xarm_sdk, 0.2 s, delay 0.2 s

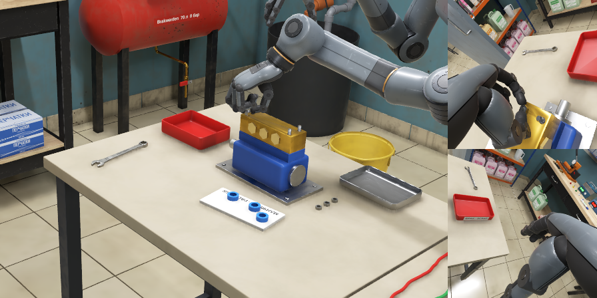R 480 -175 263, 0 0 -100, 100 0 0, 96, tips 17 -13 122, 29 106 123, 6 107 125, -18 107 121. L 589 189 143, -1 -1 -100, -98 -17 1, 1, tips 16 -33 106, 25 -58 109, 6 -44 71, -13 -41 63. Base. Camera 634 1745 787, 0 -90 -43, -100 -3 5
right.set_servo_cartesian([479.8, -174.6, 262.9, -180.0, 0.0, 90.0])
right.set_gripper_position(850)
right.move_thumb(16.9, -12.7, 121.9)
right.move_index(29.1, 106.0, 123.5)
right.move_middle(5.6, 107.0, 124.6)
right.move_ring(-18.0, 106.8, 121.1)
left.set_servo_cartesian([588.7, 189.4, 143.2, 179.3, -0.7, -80.0])
left.set_gripper_position(7)
left.move_thumb(16.3, -33.4, 106.4)
left.move_index(24.9, -57.8, 108.5)
left.move_middle(5.6, -43.5, 70.7)
left.move_ring(-13.2, -40.6, 62.9)
base.move(0.0, 0.0, 0.0)

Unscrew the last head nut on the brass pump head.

right.set_servo_cartesian([479.9, -174.5, 262.9, -180.0, 0.0, 90.0])
left.set_servo_cartesian([590.3, 188.8, 142.4, 179.5, -0.3, -101.5])
left.set_gripper_position(68)
left.move_thumb(16.3, -29.0, 106.5)
left.move_index(25.0, -64.1, 108.7)
left.move_middle(5.6, -43.5, 71.2)
left.move_ring(-13.2, -40.7, 63.4)
base.move(0.0, 0.1, 0.0)
